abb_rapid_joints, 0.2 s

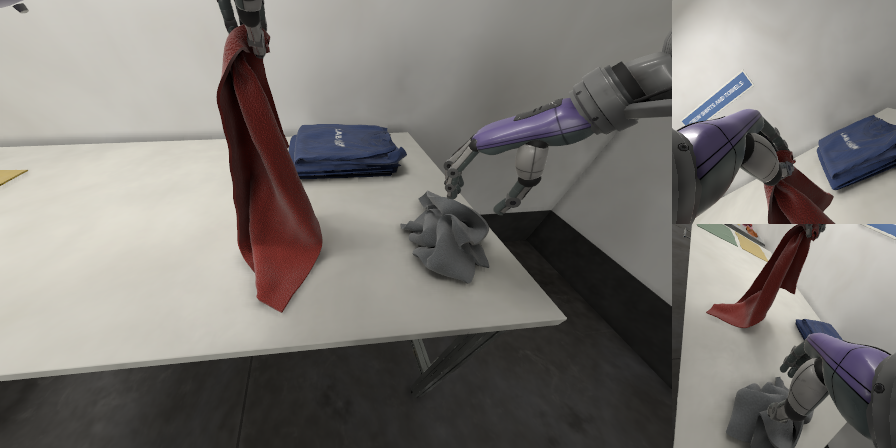R joints 141 79 -84 120 105 -70 -3, 458 -246 962, 0 0 -100, 70 71 0, 50, tips 15 14 124, 21 79 126, 4 79 125, -13 80 121. L joints 148 30 -74 109 51 -97 75, 584 55 1137, 48 2 -88, -87 -8 -48, 5, tips 16 -39 123, 21 -59 125, 4 -59 125, -12 -54 122. Torso joints 275. Base. Head -6 43. Camera 208 -8 1162, 73 -7 -68, -10 -100 0
T_ROB_R: MoveAbsJ [140.9,79.4,-83.9,119.6,105.3,-69.9,-2.9], vmax, fine, tool0;
T_ROB_R: g_MoveTo 49.8;
T_ROB_R: Set_thumb [14.9,14.3,124.3];
T_ROB_R: Set_index [20.9,79.1,125.6];
T_ROB_R: Set_middle [4.0,78.9,125.3];
T_ROB_R: Set_ring [-12.6,80.3,121.4];
T_ROB_L: MoveAbsJ [147.6,30.2,-74.0,108.8,51.1,-97.1,74.9], vmax, fine, tool0;
T_ROB_L: g_MoveTo 5.2;
T_ROB_L: Set_thumb [15.7,-38.8,122.8];
T_ROB_L: Set_index [20.7,-59.1,125.0];
T_ROB_L: Set_middle [3.8,-58.8,124.8];
T_ROB_L: Set_ring [-12.3,-54.4,122.1];
Set_torso [274.9];
Set_base [0.0,0.0,0.0];
Set_head [-5.7,43.0];

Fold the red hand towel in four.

T_ROB_R: MoveAbsJ [140.9,79.4,-84.0,119.6,105.2,-69.8,-3.0], vmax, fine, tool0;
T_ROB_R: g_MoveTo 49.5;
T_ROB_R: Set_thumb [15.1,14.7,124.4];
T_ROB_R: Set_index [20.9,79.8,125.6];
T_ROB_R: Set_middle [3.9,78.4,125.3];
T_ROB_R: Set_ring [-12.7,80.9,121.3];
T_ROB_L: MoveAbsJ [148.8,33.8,-72.2,110.9,49.4,-93.0,72.0], vmax, fine, tool0;
T_ROB_L: g_MoveTo 0.0;
T_ROB_L: Set_thumb [17.4,-53.1,117.1];
T_ROB_L: Set_index [20.3,-48.5,121.1];
T_ROB_L: Set_middle [4.4,-54.3,122.6];
T_ROB_L: Set_ring [-12.0,-55.0,121.3];
Set_base [0.2,-0.1,0.0];
Set_head [-5.7,43.1];
